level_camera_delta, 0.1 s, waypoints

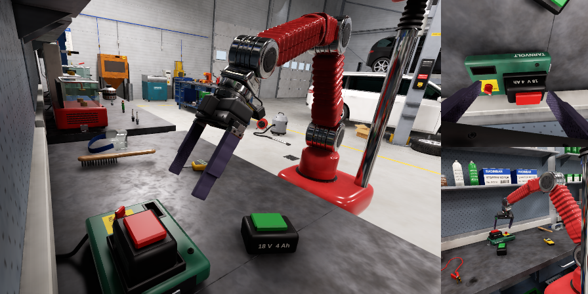R -50 198 386, -42 84 -34, 46 -12 -88, 128. Camera 358, 2 32 95, 100 -7 0

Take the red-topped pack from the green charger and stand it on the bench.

R487503459504484519500
